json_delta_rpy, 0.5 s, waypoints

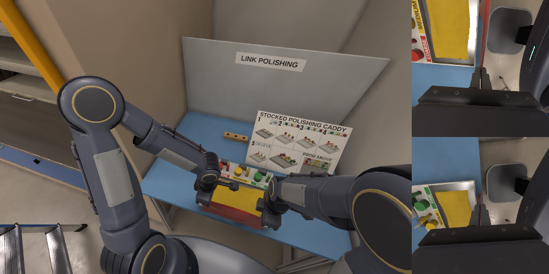R 304 -105 152, 0 1 -100, -100 -1 0, 2. L 303 108 152, -1 0 -100, -100 -1 1, 2. Base. Camera 48 26 786, 65 22 -73, 32 -95 0

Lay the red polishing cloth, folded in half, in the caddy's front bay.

{"right": {"position": {"x": 115.5, "y": 0.4, "z": -67.2}, "rotation": {"roll": -0.4, "pitch": 0.3, "yaw": -0.3}, "grip": 0.00}, "left": {"position": {"x": 114.4, "y": -0.7, "z": -67.9}, "rotation": {"roll": -0.3, "pitch": -0.6, "yaw": -0.5}, "grip": 0.00}, "base": {"forward": -0.2, "left": 0.0, "turn_left": 0.0}}
